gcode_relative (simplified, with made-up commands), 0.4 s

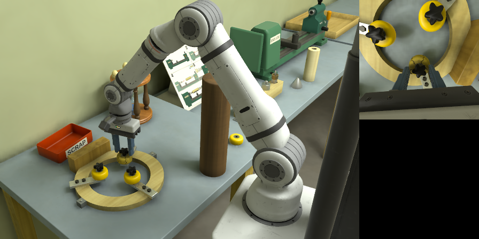R 575 -19 78, 0 0 -100, 99 10 0, 42. Base. Camera -84 821 837, 40 -75 -52, -88 -47 0

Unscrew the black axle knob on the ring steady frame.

G91 G1 X-0.8 Y0.4 Z-0.8 A0.0 B0.0 C0.0 S2.1
